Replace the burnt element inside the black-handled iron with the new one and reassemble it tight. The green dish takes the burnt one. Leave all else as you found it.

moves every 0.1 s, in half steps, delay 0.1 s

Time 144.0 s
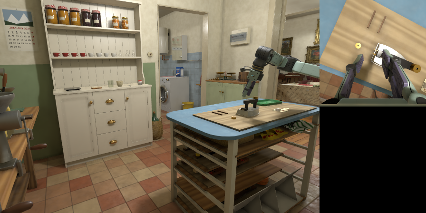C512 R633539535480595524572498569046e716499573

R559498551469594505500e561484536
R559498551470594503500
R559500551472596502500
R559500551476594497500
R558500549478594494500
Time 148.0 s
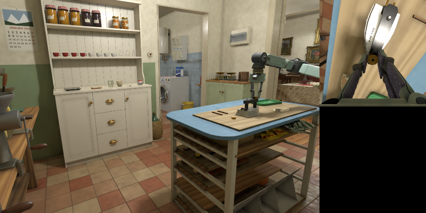C512 R658548556500600500416500554025e741503587

R500502500500384500500
R499502499501382501500
R499502499500384500500e503494500
R499502499500382500500e503484497
R499502499500382500500
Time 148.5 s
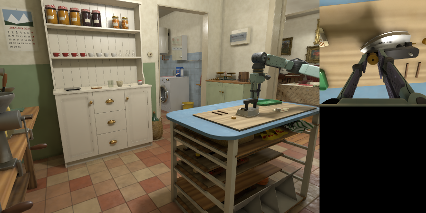C512 R658548557500600500420500440025e742503587

R499502499500380500500e500502500
R499502499500380500500e501492499
R499502499500386500500
R499502499500418500500
R499500499500452500500
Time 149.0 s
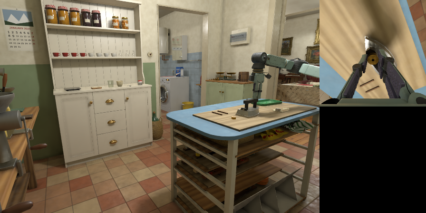C512 R658548557500600500509500400025e741504588

R499500499500478500500
hold
hold
R499500499500510500512
R499500499500526500500
